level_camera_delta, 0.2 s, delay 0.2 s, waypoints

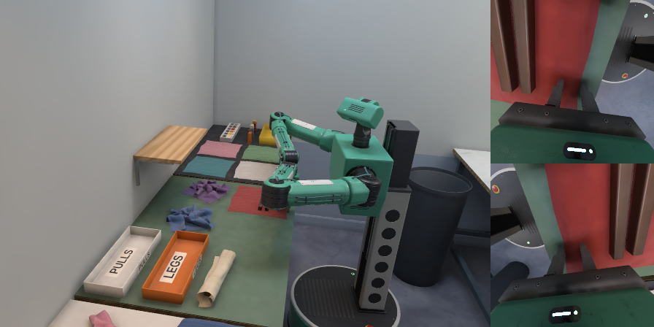R 252 941 1802, 0 100 -1, -98 0 18, 30. L 226 941 1657, -1 100 1, 98 1 -18, 33. Base. Camera 1754, 2 39 92, 100 -5 0

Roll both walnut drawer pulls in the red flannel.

R495502501499500502493 L495502501500500500491 B500500500
